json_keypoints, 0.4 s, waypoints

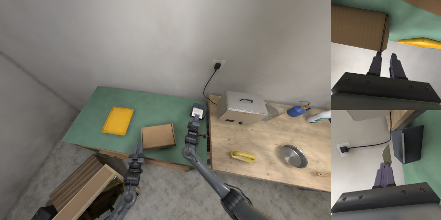R 570 -299 151, 85 -48 -21, -18 10 -98, 0. L 434 140 92, 94 -14 -33, 14 99 -1, 24. Base. Camera 228 -11 875, 51 -8 -85, -15 -99 0
{"right": {"points": [468.2, -241.3, 176.2, 572.2, -300.1, 161.0, 568.5, -298.0, 141.2]}, "left": {"points": [322.1, 156.4, 131.5, 437.5, 161.7, 92.3, 431.3, 118.2, 92.6]}, "base": [0.0, 0.0, 0.000]}

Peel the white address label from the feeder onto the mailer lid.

{"right": {"points": [431.2, -151.5, 177.2, 535.1, -210.5, 161.8, 531.4, -208.4, 142.2]}, "left": {"points": [320.1, 157.8, 128.2, 435.1, 163.6, 87.6, 428.8, 120.0, 87.7]}, "base": [-0.1, 0.0, 0.000]}
